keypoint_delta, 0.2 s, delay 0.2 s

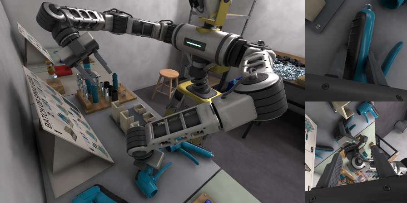R -149 215 447, 66 71 -23, 71 -50 50, 51. L 30 489 333, 20 92 34, 88 -1 -47, 31. Base. Camera 497, 5 56 83, 100 -8 0

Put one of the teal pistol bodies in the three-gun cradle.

R500500500 L478434550503501407546516417 B500500500
